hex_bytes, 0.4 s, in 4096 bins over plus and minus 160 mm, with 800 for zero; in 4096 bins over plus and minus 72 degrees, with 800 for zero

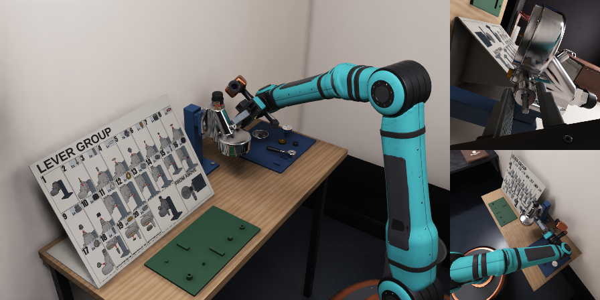R 17 737 1274, -60 0 -80, 47 -81 -35, 30. Base. Camera 906, 0 55 84, 100 1 0

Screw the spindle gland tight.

8028088007FD7FA4E2FFF800800800
